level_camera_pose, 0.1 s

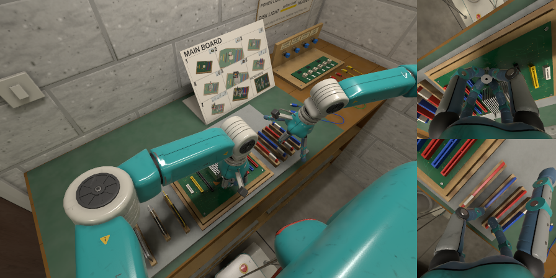R 242 562 431, -26 96 11, 77 13 62, 13, tips 0 -14 123, 95 0 110, 0 13 123, -90 0 114. L 61 583 293, 0 100 -1, -58 0 -81, 14, tips 0 14 122, 14 0 123, 0 -14 123, -14 0 123. Base. Camera 1521, -1 79 61, 100 2 0
R561640358474596511577513562013t500500500i500500500m500500500r500500500 L515646323500600499442500419014t500500500i500500500m500500500r500500500 B500500500

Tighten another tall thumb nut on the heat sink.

Ri502500498r496500496 L515645323500600499438500422013t500501500i501500500
